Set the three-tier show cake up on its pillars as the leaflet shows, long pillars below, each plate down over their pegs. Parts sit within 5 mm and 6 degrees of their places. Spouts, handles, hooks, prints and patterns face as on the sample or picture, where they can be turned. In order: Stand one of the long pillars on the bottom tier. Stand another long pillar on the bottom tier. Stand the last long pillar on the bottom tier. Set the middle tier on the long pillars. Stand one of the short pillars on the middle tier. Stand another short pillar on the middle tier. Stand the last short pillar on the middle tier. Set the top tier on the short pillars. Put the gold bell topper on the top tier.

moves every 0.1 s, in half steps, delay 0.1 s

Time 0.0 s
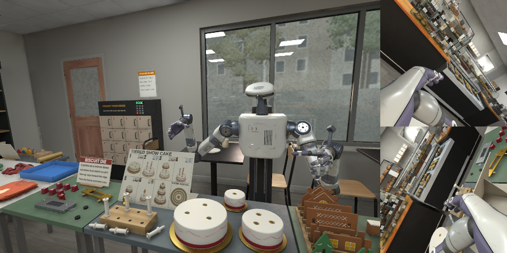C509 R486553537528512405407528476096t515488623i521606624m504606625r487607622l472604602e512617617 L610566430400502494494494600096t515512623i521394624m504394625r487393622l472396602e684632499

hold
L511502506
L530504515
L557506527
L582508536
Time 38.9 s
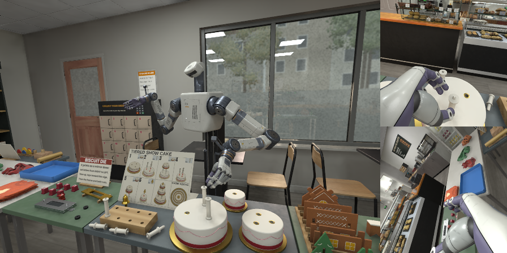C509 R388513641479511403407528523096t515488623i521606624m504606625r487607622l472604602e448577699 L520598458436575483491514599036t515479624i523427625m506428626r490459565l479460559e619572535

L449464503474524484500
L451464505476524484500
L452466507476524484500
L450470507476522484500
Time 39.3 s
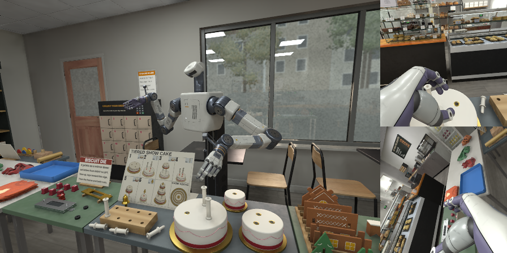C509 R387513641479512403407528523096t515488623i521606624m504606625r487607622l472604602e448577699 L510591459442579480511532594036t515479624i523427625m506428626r490459565l479460559e617568525

L447476504476522482500
L443484506476524482500
L438490507476524484500
L434496506474524484500
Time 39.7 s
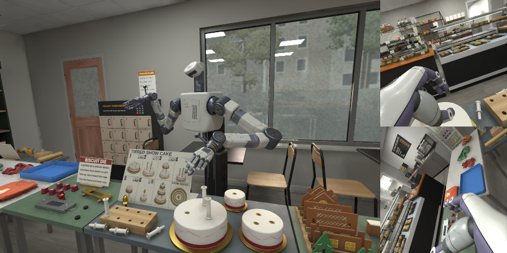C509 R387513641479512403407528523096t515488623i521606624m504606625r487607622l472604602e448577699 L498587460448582475531546583036t515479624i523427625m506428626r490459565l479460559e611566514

L432502506476524484500e456502453
L430506508476524484500
L430508508476522482500
L430510510476522482500
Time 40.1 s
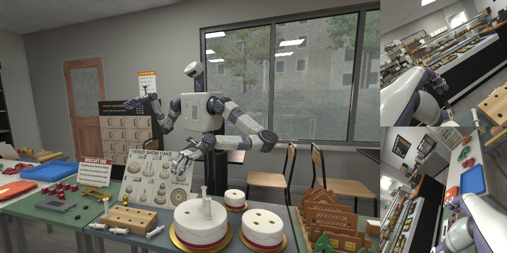C509 R387513641479512403407528523096t515488623i521606624m504606625r487607622l472604602e448577699 L483588462454583468551554567036t515479624i523427625m506428626r490459565l479460559e601569505

L428510510476524484500
L428510510476524484500
L430508508476524484500
L430508508476524484500
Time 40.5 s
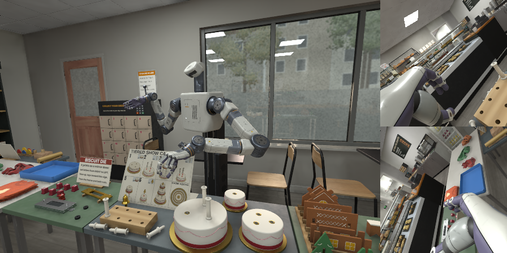C509 R387513641479512403407528523096t515488623i521606624m504606625r487607622l472604602e448577699 L468590463458582460568557546036t515479624i523427625m506428626r490459565l479460559e588572500

L430510508476524484500
L428510510476524484500
L430510510476522484500
L430510508476522484500
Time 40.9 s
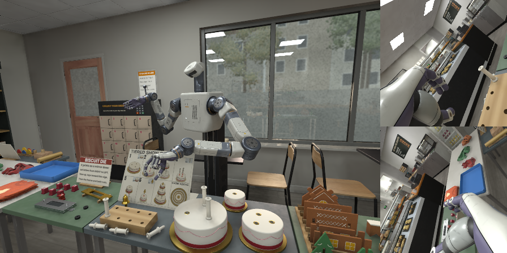C509 R387513641479512403407528523096t515488623i521606624m504606625r487607622l472604602e448577699 L453592465460579453580555523036t515479624i523427625m506428626r490459565l479460559e575574495

L430510508476524482500
L430512508476524482500
L434516508476524484500
L438520509476524484500
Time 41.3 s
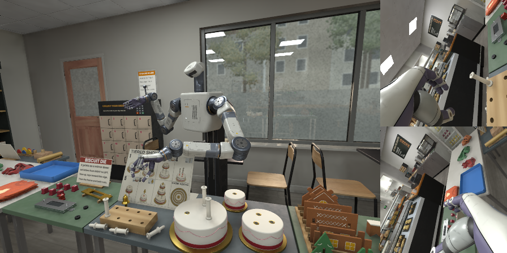C509 R387513641479512403407528523096t515488623i521606624m504606625r487607622l472604602e448577699 L438595467461574446589546499036t515479624i523427625m506428626r490459565l479460559e562572491

L440526507476524484500
L445532506476522484500
L448538507476522482500
L450542507476524482500
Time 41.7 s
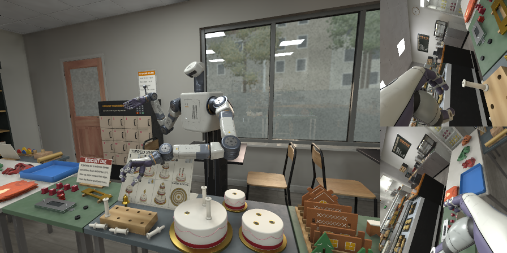C509 R387513641479512403407528523096t515488623i521606624m504606625r487607622l472604602e448577699 L426601468460569439592532477036t515479624i523427625m506428626r490459565l479460559e550568489

L453546505476524484500e447476492
L455548505476524484500e444476494
L455546505476524482500
L456546508478522483500
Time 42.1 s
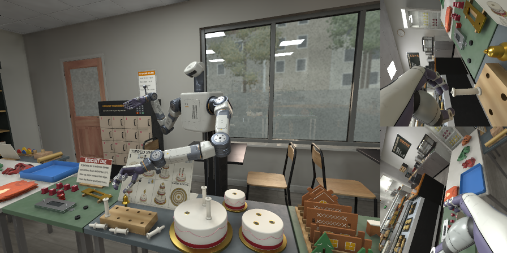C509 R387513641479512403407528523096t515488623i521606624m504606625r487607622l472604602e448577699 L416611469457562435589515456036t515479624i523427625m506428626r490459565l479460559e537564488

L461540506480520485500
L469532504483516489500
L480520501489510494500
L492512501494504497500
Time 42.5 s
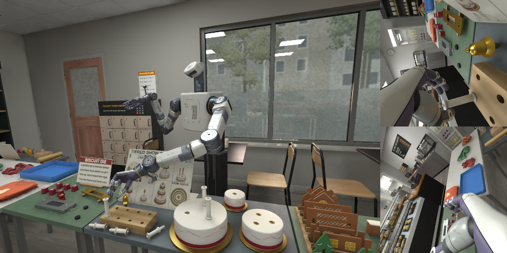C509 R387513641479512403407528523096t515488623i521606624m504606625r487607622l472604602e448577699 L409618470454557432583502445036t515479624i523427625m506428626r490459565l479460559e528561490

L498504502498502498500
hold
hold
L492510489
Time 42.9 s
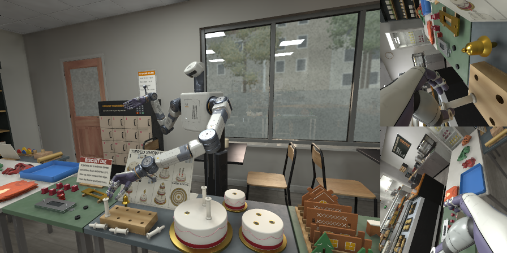C509 R387513641479512403407528523096t515488623i521606624m504606625r487607622l472604602e448577699 L409618470454557432583500444036t515479624i523427625m506428626r490459565l479460559e527560490

L483518475
L480524471
L482522473
L485520480
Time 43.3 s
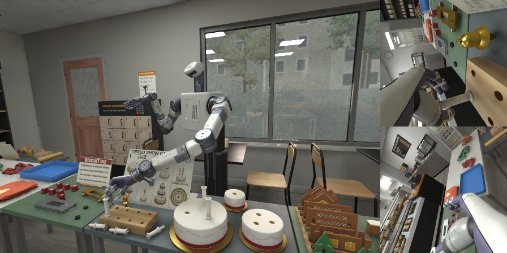C509 R387513641479512403407528523096t515488623i521606624m504606625r487607622l472604602e448577699 L405623465454557432583500444036t515479624i523427625m506428626r490459565l479460559e520560492

L490514484
L496508489
hold
hold
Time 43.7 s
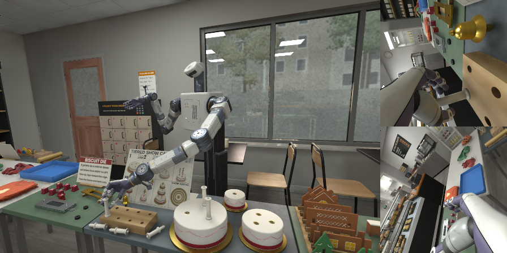C509 R387513641479512403407528523096t515488623i521606624m504606625r487607622l472604602e448577699 L403625462454557432583500444036t515479624i523427625m506428626r490459565l479460559e517560494

Lt500495500i500504500m500505500
hold
Lt500495500i500504500m500506500
Lt500496500i500504500m500506500
Lt500496500i500504500m500506500
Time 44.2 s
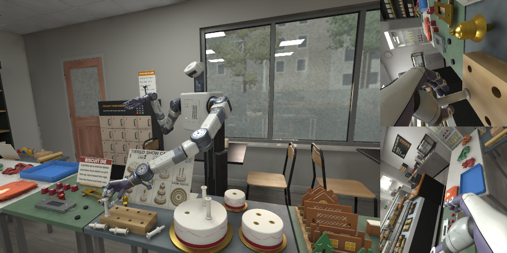C509 R387513641479512403407528523096t515488623i521606624m504606625r487607622l472604602e448577699 L403624462454557432583500444026t515473624i523432625m506434626r490459565l479460559e517560494

Lt500496500i500504500m500506500
Lt500496500i500504500m500506500
Lt500496500i500504500m500506499
Lt500501500i500504500m500501499
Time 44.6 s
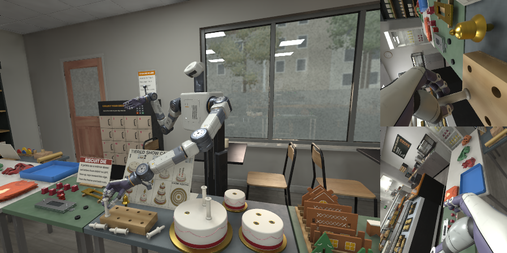C509 R387513641479512403407528523096t515488623i521606624m504606625r487607622l472604602e448577699 L403624462454557432583500444016t515470625i523437625m506441626r490459565l479460559e517560494

Li500504500
L500500500i500504500
Li500504500
Li500505500
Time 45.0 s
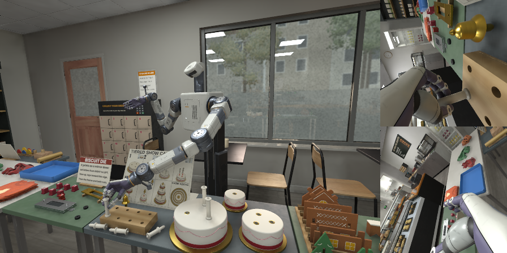C509 R387513641479512403407528523096t515488623i521606624m504606625r487607622l472604602e448577699 L403624462454557432583500444015t515471625i524441625m506441625r490459565l479460559e517560494

Lt500493498i500501499m500502499
Lt501487497i499503498m500504498r500500498l500500498
Lt501483495i499505497m500506497r500500497
Lt501486496i499507498l501500497
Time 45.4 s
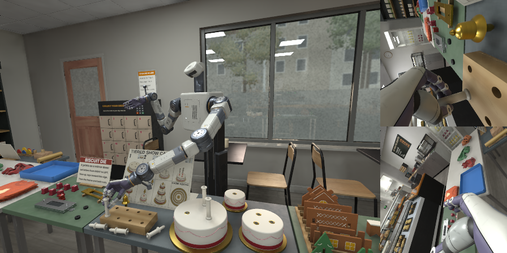C509 R387513641479512403407528523096t515488623i521606624m504606625r487607622l472604602e448577699 L403624462454557432583500444012t515469624i524442625m506441625r490459564l479460558e517560494

Lt501489497i499506498m499506498r500500497
Lt501491498i499505499m499505499r500500497l501500498
Ll500500498
Lr500500497l500500498
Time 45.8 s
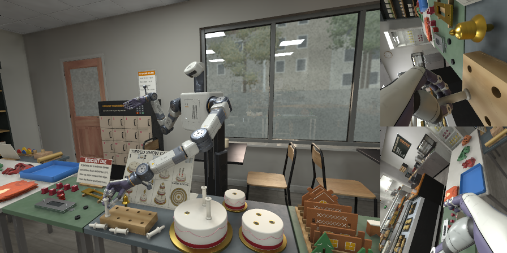C509 R387513641479512403407528523096t515488623i521606624m504606625r487607622l472604602e448577699 L403624462454557432583500444012t515469624i524442625m506442625r490459561l479460555e517560494

L500496500l500500498
L500480500
L502462500r500499498l500499498
L510446499500496500500
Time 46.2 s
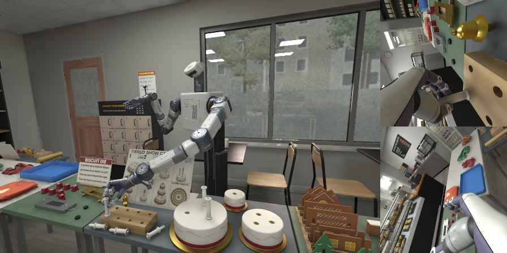C509 R387513641479512403407528523096t515488623i521606624m504606625r487607622l472604602e448577699 L403622462454557432583500444012t515469624i524442626m506442625r490459558l479460553e519557492

L525444498500490500500
L550458491500478500500r499499499l500499499
L575474485500468500500
L590482481500462500500
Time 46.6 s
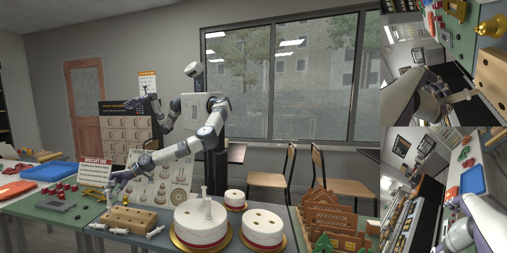C509 R387513641479512403407528523096t515488623i521606624m504606625r487607622l472604602e448577699 L411612461462557427589500454012t515469624i524442626m506442625r490458557l478459551e531558487

L590482479500462500500e570520492
L588482481500462500500t501488497i498506498m500506497r500499499e562512493
L588482481500462500500t501487496i498507497e555510496
L587486483500460500500t501486496e551508497
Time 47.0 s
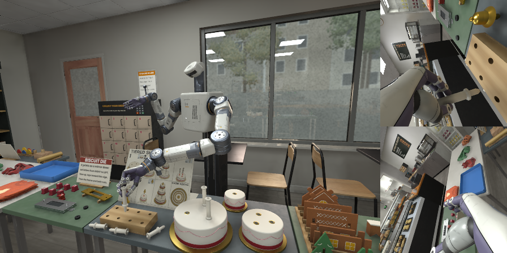C509 R387513641479512403407528523096t515488623i521606624m504606625r487607622l472604602e448577699 L431608456483558420598501480012t515469624i523442626m506442625r490458556l478458551e545562486

L590484481498460500500
L588484481498462500500
L588484479500462498500
L588484481500462498500
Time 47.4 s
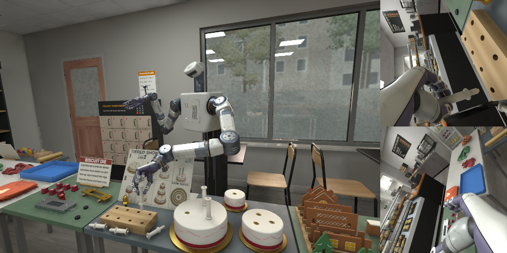C509 R387513641479512403407528523096t515488623i521606624m504606625r487607622l472604602e448577699 L451604452506557418600501509012t515469624i523442625m506442625r490457556l478458551e555562485

L588484479500460500500
L588484479500460500500e533490497
L588484479500462498500
L588484479500462498500
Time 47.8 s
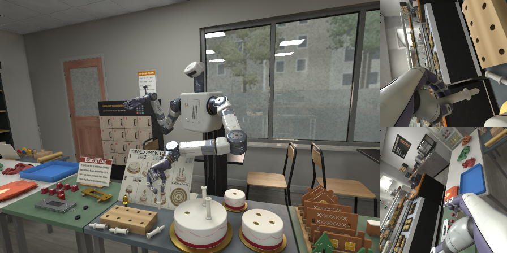C509 R387513641479512403407528523096t515488623i521606624m504606625r487607622l472604602e448577699 L471600447529558424593501537012t515469624i523442625m506442625r490457556l478458551e563560484

L588486479500462498500
L584488478500464500500
L576494481500466500500
L550510487500478498500t500489497i499505498
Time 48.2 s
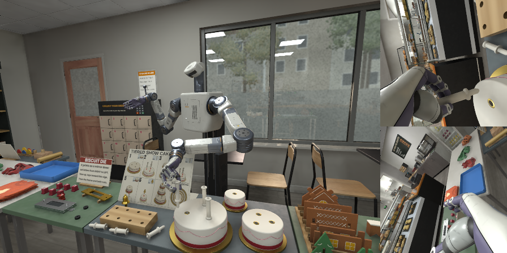C509 R387513641479512403407528523096t515488623i521606624m504606625r487607622l472604602e448577699 L491598443548558434580501560012t515469624i523442625m506442625r490457556l478458551e570559485

L521526495500490498500t500490497m500505497
L505522497t500491498m500504498
Li500505499
Li500504499
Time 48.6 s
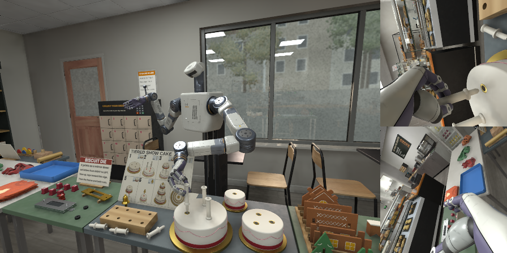C509 R387513641479512403407528523096t515488623i521606624m504606625r487607622l472604602e448577699 L496601442554557438575500566012t515469625i523442625m507442625r490457556l478458551e570560485

hold
hold
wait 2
L498498502
hold
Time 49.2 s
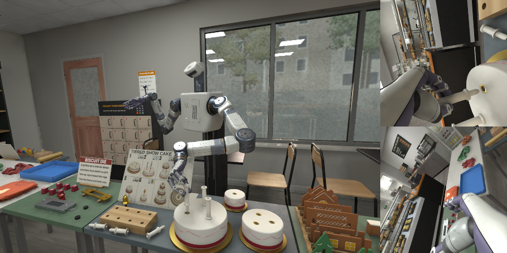C509 R387513641479512403407528523096t515488623i521606624m504606625r487607622l472604602e448577699 L495601442554557438575500566012t515469625i524442625m507442625r490457556l478458551e570560485

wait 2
L500502500502500500500
L500504498504500503500
L500506498506500503500
L500506498506500503500
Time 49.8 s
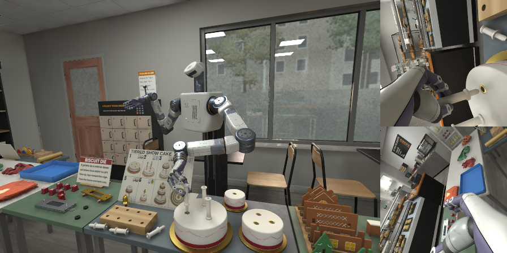C509 R387513641479512403407528523096t515488623i521606624m504606625r487607622l472604602e448577699 L495602442553559439575500566012t515469625i524442625m507442625r490457556l478458551e570560485

L500508500506500503500
L500510500
L500510500502500500500
L500510500e498496498
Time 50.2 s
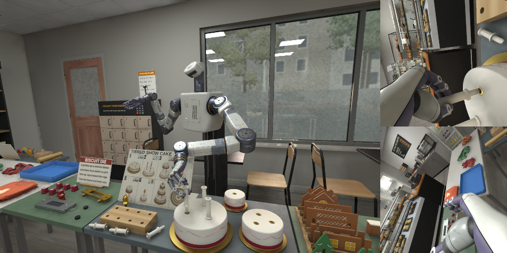C509 R387513641479512403407528523096t515488623i521606624m504606625r487607622l472604602e448577699 L495604442552562441575499566012t515469625i524442625m507442625r490457556l478458551e571560486

L500508500
hold
hold
hold
